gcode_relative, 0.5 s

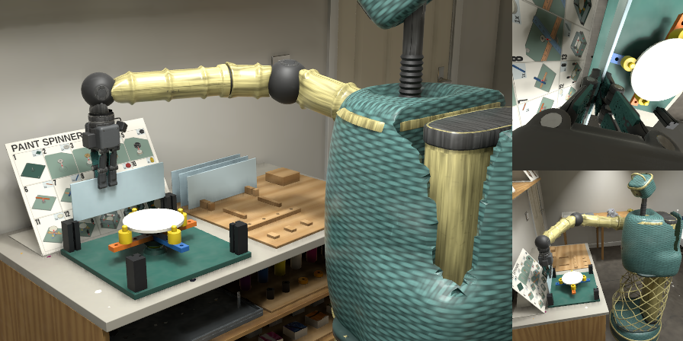R 749 330 175, 0 0 -100, -100 -10 0, 4. Base. Camera -879 1062 731, 77 -57 -29, -60 -80 -1

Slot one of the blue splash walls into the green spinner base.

G91 G1 X-0.3 Y-1.1 Z-39.9 A0.0 B0.0 C0.0 S0.0
